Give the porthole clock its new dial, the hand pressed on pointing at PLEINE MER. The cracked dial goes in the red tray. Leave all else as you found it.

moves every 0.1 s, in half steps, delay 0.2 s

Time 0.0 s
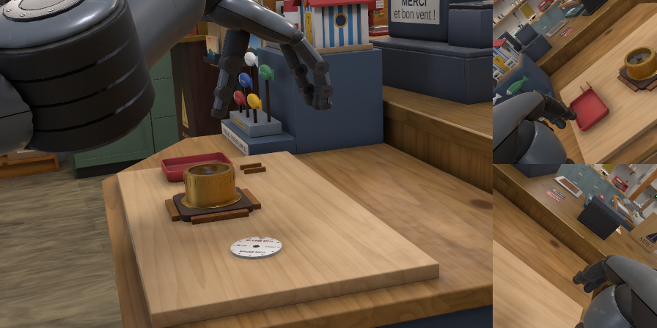C515 R505535451500600501597500524096t517487622i529606624m506607625r482607621e472511359 L424541540501600500403501476096t517513622i529394623m506393625r482393621e338555516

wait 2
Lr501511502
Lr504542495
Lr505563468
Lr504553450
Lr501526455
hold
Lr500501493
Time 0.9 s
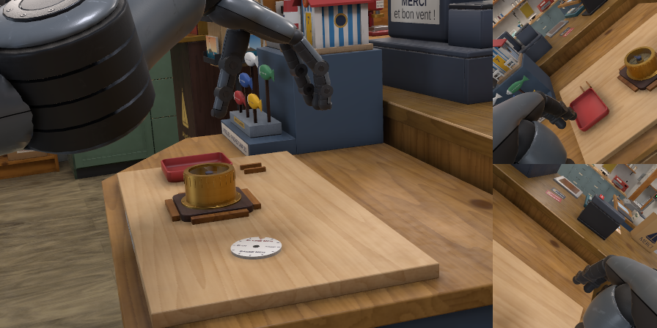C515 R505535451499600501597500524096t517487622i529606624m506607625r482607621e472511359 L424541540501600500403501476096t517513622i529394623m506393625r487455594e338555516

Lr500500495
R493496480 L517504487500522500500r500499496
R482488448 L544510468500556500500
R476484426 L563514455500576500500
R474484420 L568514451500582500500
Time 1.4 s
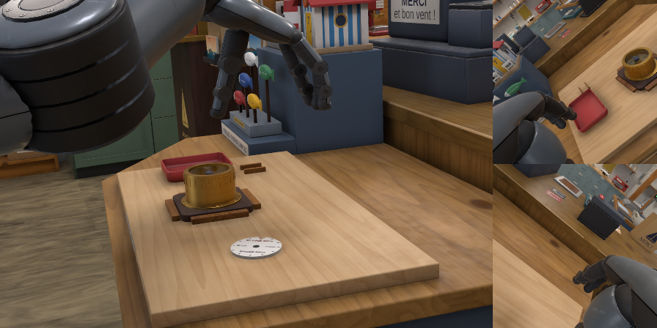C515 R505534449500600501597500524096t517487622i529606623m506607625r482607621e472511357 L425542540501600500402501482096t517513622i529394623m506393625r487460568e339555516

R473484422 L568514451500584500500
R472484424 L567516453498582499500
R474484425 L565516455498582499500
R475484423499500502500e485504434 L567516453499582497500
R474484420e483508434 L567514453499582497500
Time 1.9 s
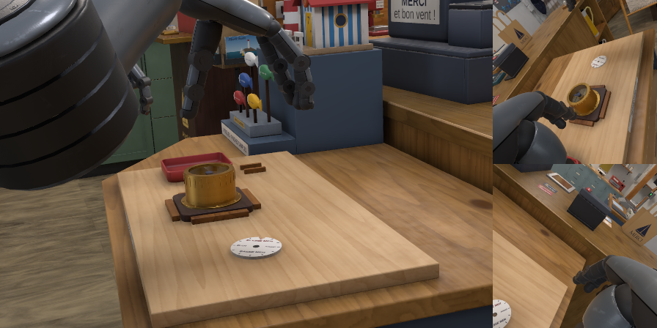C515 R498530429500600501597499524096t517487622i529606623m506607625r482607621e471511338 L443546527500600500416500555096t517513622i529394623m506393625r487460567e354547524

R473482422 L567514453500582500500e602456511
R479486444 L567516453500582500500e605454503
R491494476 L565516452499580497500e611464492
L567516453499582497500e618470480
L568516454500582500500e618470469
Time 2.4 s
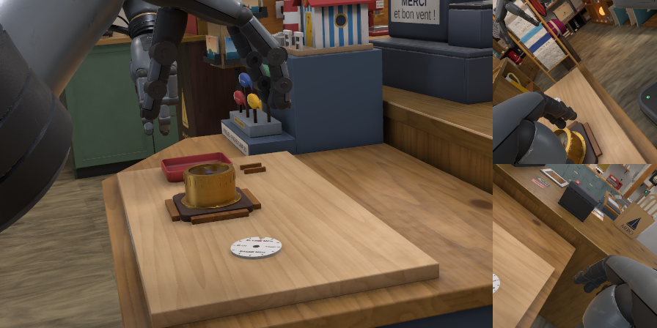C515 R491526409500600501597499524096t517487622i529606623m506607625r482607621e466511321 L461550514499600500480500598096t517513622i529394623m506393625r487460567e380534527

L563514455500576500500e605450466
Re500500500 L555512458501568498500e585426461
L546510464499558497500e568418458
L527504481501536498500e543444469
R500500500 Le516476488
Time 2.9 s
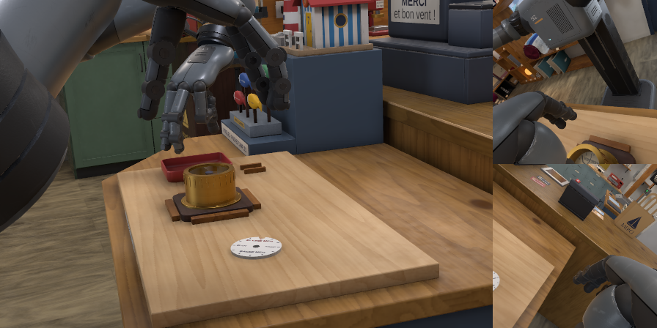C515 R491526409500600501597500524096t517487622i529606623m506607625r482607621e466511320 L479555501499600500551501586096t517513622i529394623m506393625r487460567e409522519

L500502500
hold
hold
hold
hold
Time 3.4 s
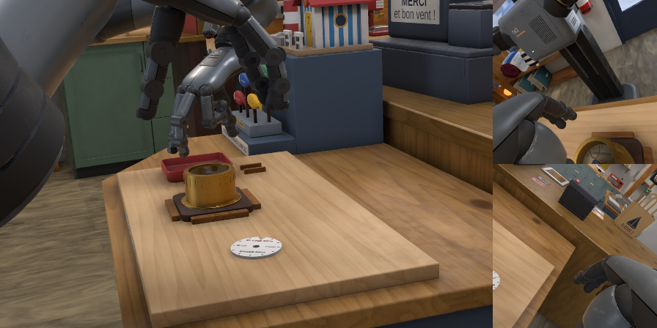C515 R491526409500600501597500524096t517487622i529606623m506607625r482607621e466511320 L482555499500600500564500577096t517513622i529394623m506393625r487460567e414514515

hold
R500498500
hold
R499500497
hold
R500500500 L501512498
L499536497t500487503i500506502m500507501r500500499
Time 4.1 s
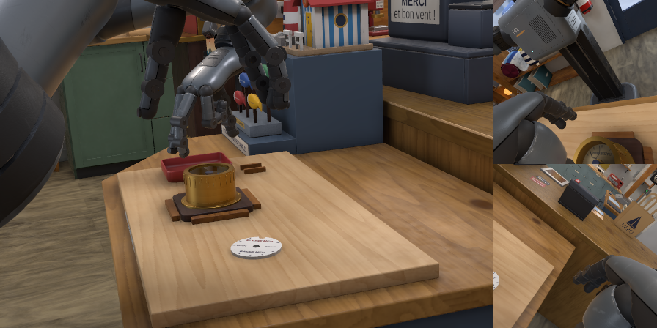C515 R491526409500600501597500524096t517487622i529606623m506607625r482607621e466511320 L482555499500600500564500577096t517513622i529394623m506393625r487460567e414515515

L499554497497502501500t500498501i500501501m500502500r500501500
L500558500t500491503i500505502m500505501r500500499
L500550500500500500500t500503499i500499500m500500499r500500501
L498536499i500499500
L498522499i500499500
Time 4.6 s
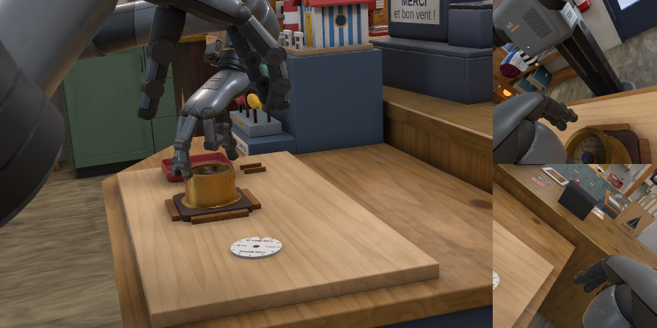C515 R491526409500600501597500524096t517487622i529606623m506607625r482607621e466511320 L482567498500600499565501576092t517506624i529398625m506397625r487460566e414520516

L500510500m500499500
hold
hold
hold
hold
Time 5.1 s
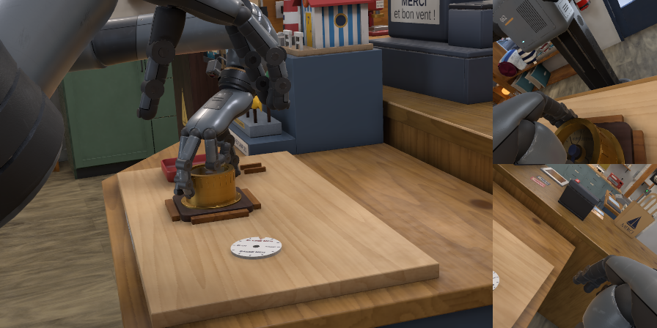C515 R491526409500600501597500524096t517487622i529606623m506607625r482607621e466511320 L482571498500600500564501576095t517509623i529399625m506397624r487460567e414521516

hold
hold
L499498502
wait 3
Lt500492501i500503500m500505500
Lt500486501i499509500m500511500
Li499509499m500512500
L500500500t500496500i500495499m500511500
Lt500503500m500505500
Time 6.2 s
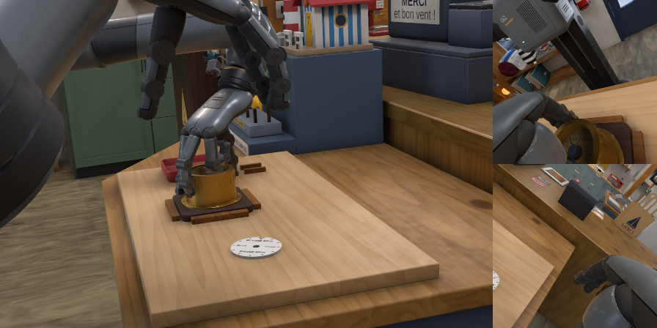C515 R491526409500600501597500524096t517487622i529606623m506607625r482607621e466511320 L482571498500600500564500576079t517500624i528405626m506404625r487460567e414521516

Lt500494500i500501500m500502500r500500499
Lt501482501i499513501m500505500r500500497
Lt501472499i499517501m500511499
Lt502471499i499513500m500514499r500500497
Lt502473498r500500497
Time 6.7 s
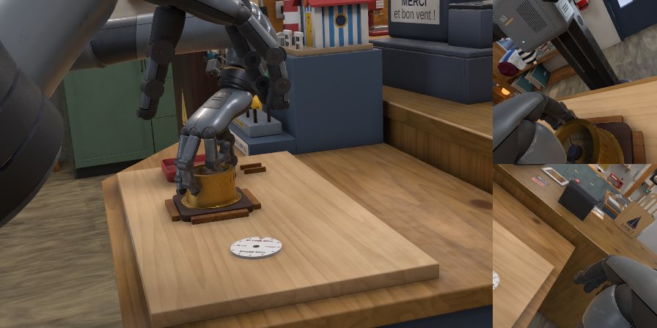C515 R491526409500600501597500524096t517487622i529606623m506607625r482607621e466511320 L482571499500600500564500576075t516498624i528406626m506409625r487460566e414521516

Lt502473498r500500497
Li499510500r500500497
L498500499500480500500r500500497
L498500499500440500500e458490524
L498500499500408500500t504473498m500514498r500499497
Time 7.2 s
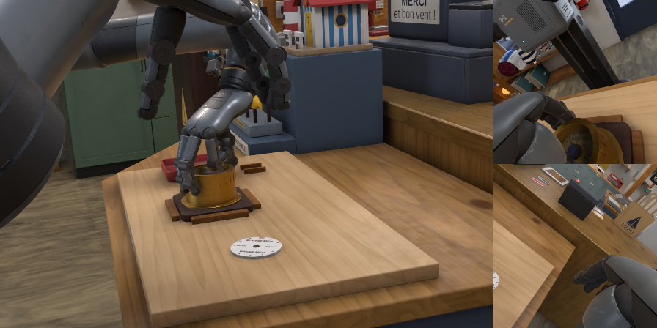C515 R491526409500600501597500524096t517487622i529606623m506607625r482607621e466511320 L482571499500600500565500576072t516497624i528409626m506409625r487460561e414521516

L501500498500398500500
L501500498500396500500e410470531
L500500500500396500500r500499499
L498500499500398500500
L498500499502398501500
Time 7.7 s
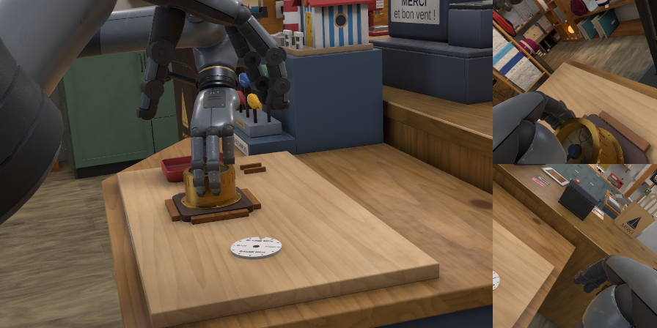C515 R491526409500600501597500524096t517487622i529606623m506607625r482607621e466511320 L482571499500600500481500598072t517497624i528409625m506409624r487459558e391515525

L500500500502400501500
L500500500500410500500
L500500500502420501500
L501500498502422501500
L503500499503420499500
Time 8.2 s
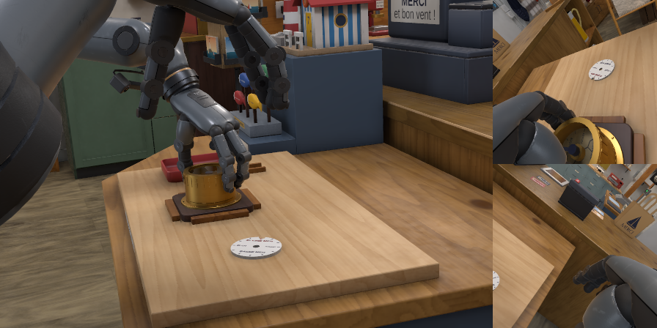C515 R491526409500600501597500524096t517487622i529606623m506607625r482607621e466511320 L482571499500600499415500552072t517497624i528408625m506409624r487458557e376509526

L503500499503418499500
L503500499502412501500
L503500499502404501500
L504500500502400501500e563520502
L504500500502398501500
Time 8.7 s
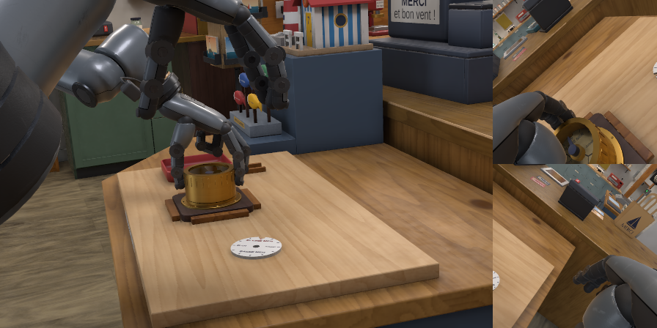C515 R491526409500600501597500524096t517487622i529606623m506607625r482607621e466511320 L482571498500600499402500478072t517497624i528408625m506409624r487458557e373509526

L503500502502396501500
L503500502501396503500e599524481
L503500502501396503500
L504500500502396504500e594498465
L503500499501398505500e586464455
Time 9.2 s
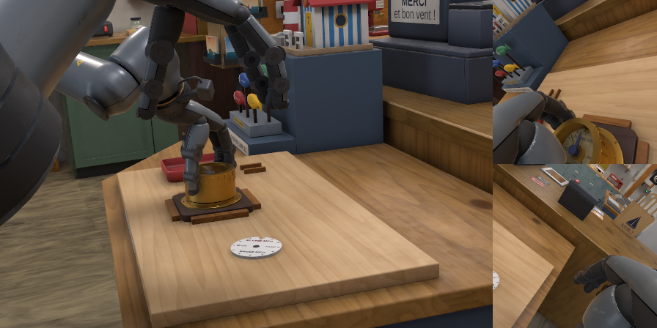C515 R491526409500600501597500524096t517487622i529606623m506607625r482607621e466511320 L482571498501600498462499408072t517497624i528409625m506409624r487458557e394515525

L502498501501406503500e568448454
L502498501501434503500e542460467
L502498501501466503500
L502498501500480500500e514486487
L501498503500480500500
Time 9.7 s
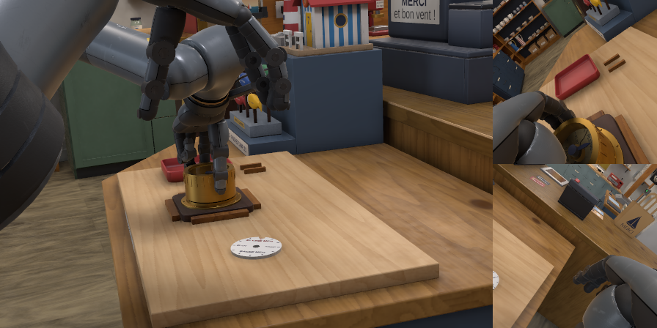C515 R491526408500600501597500524096t517487622i529606623m506607625r482607621e466511320 L482571498500600500544499410072t516497624i528409625m506409624r487458557e413508515

L502498501499480502500e511488488
L502498501499482502500
L502498501500482500500
L501498503502482501500
L501500498501482503500e511490488
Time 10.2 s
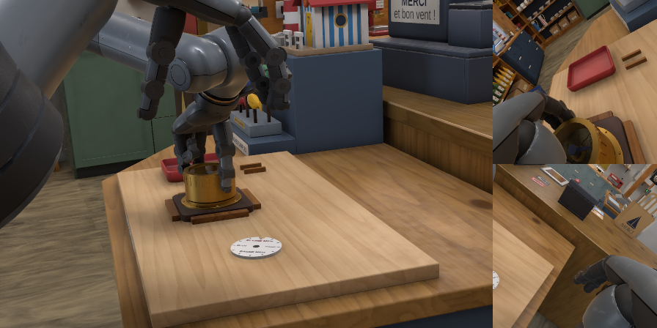C515 R491526409500600501597500524096t517487622i529606623m506607625r482607621e466511320 L482571498500600499561499420072t516497624i528408625m506409624r487458557e416506512

L501504494498484503500e518444464
L500500500500484500500e516412449
L499498502501488498500e507440465
L499498502
hold
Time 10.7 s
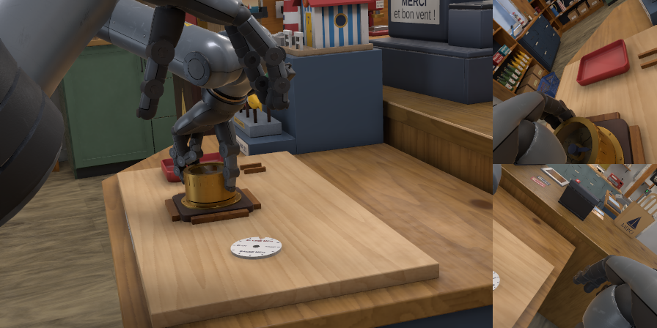C515 R491526409500600501597500524096t517487622i529606623m506607625r482607621e466511320 L482571498500600500574500432072t517496624i528408625m506409624r487458557e419493504

Lt501474498i500512501r500499499
Lt500483500i500507501m500509500
L501498503t500496500i500502500m500502500r500501500e500494496
Lt500501500i500499500m500499500r500501501e502490492
Lt501501500i500498500m500499500
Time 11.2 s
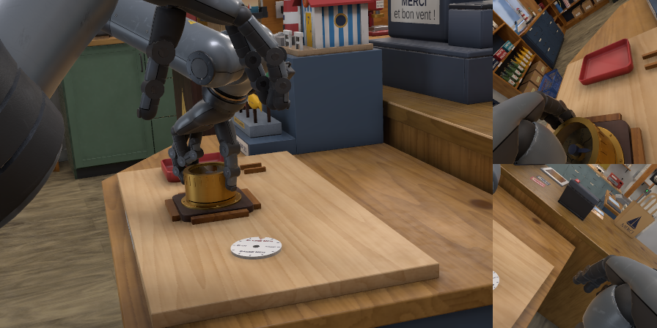C515 R491526409500600501597500524096t517487622i529606623m506607625r482607621e466511320 L482571498500600500574500433072t517496624i528408625m506409624r486457556e420493504

Lt501501500i500498500m500498500
Lt501501500i500497500m500497500
Lt500508500i501493500m500493500r500501502
Lt500514498i501490499m500489500r500501505
Lt500511498i501492498r500502506
Lt500505499i500497499r500501506
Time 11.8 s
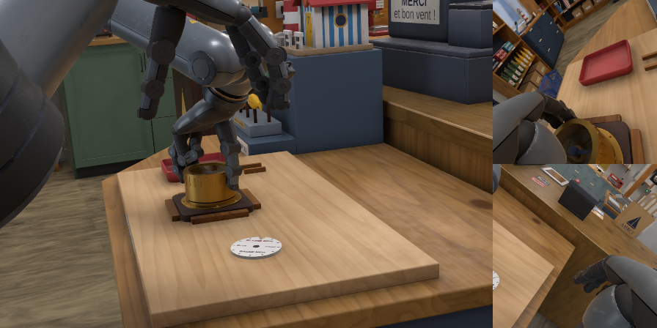C515 R491526409500600501597500524096t517487622i529606623m506607625r482607621e466511320 L482570499500600500574500433082t517501623i528403625m506404624r487458558e420492503

Lr500500505
hold
hold
hold
hold
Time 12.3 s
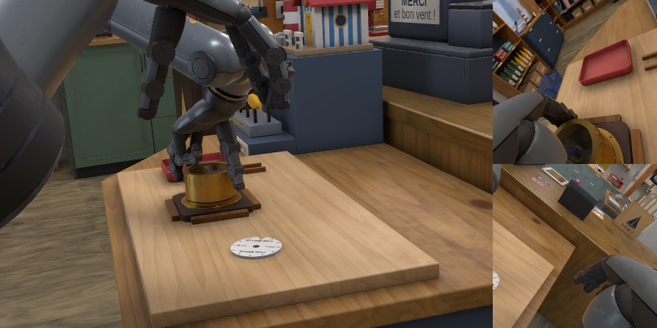C515 R491526409500600501597500524096t517487622i529606623m506607625r482607621e466511320 L482570499500600500574500433096t517512622i529397625m506395624r487460566e420492503

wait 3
L500500500500514500500e497492498
L500498500500552500500
L497494501500586500500e455478525
L497496501498600499500
L498498499498602499500
L499502502500602500500
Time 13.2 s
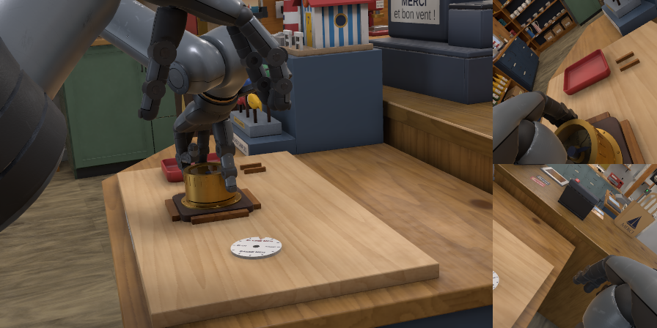C515 R491526409500600501597500524096t517487622i529606623m506607625r482607621e466511320 L482570499500600500546500411096t517512622i529397625m506395624r487459566e415489505

L500502500498602499500
L500502500498602499500
L499500502499602497500
L499500502498602499500
L499502502498600499500
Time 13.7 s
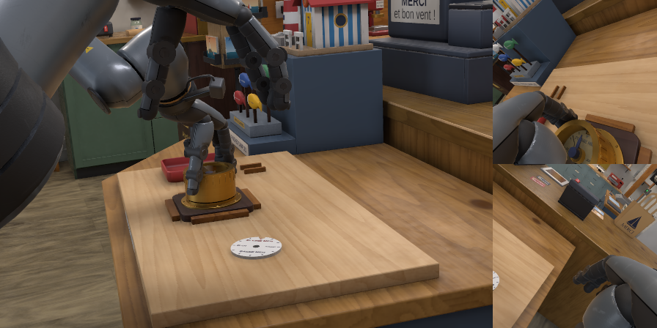C515 R491526409500600501597500524096t517487622i529606623m506607625r482607621e466511320 L482570498499600500444499417096t517512622i529397625m506395624r487459566e389493520

L501502503498596499500
L501500503498592499500
L501498503497582498500
L501500503498574499500
L501500503500570500500
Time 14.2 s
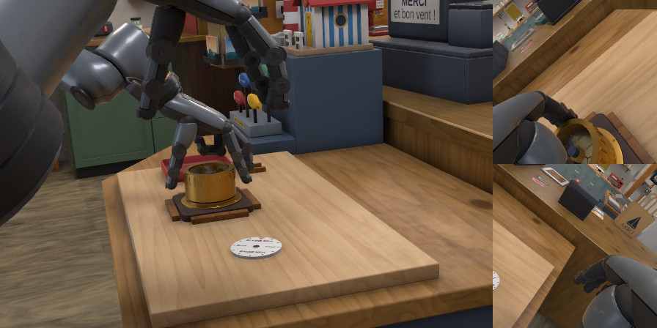C515 R491526409500600501597500524096t517487622i529606623m506607625r482607621e466511320 L482570498499600500401499487096t517512622i529397625m506395624r487459566e375498523

L502500501500570500500
L500500500499570502500e530504501
L500500500499574502500e539520504
L499500497497586501500
L499500497498598499500
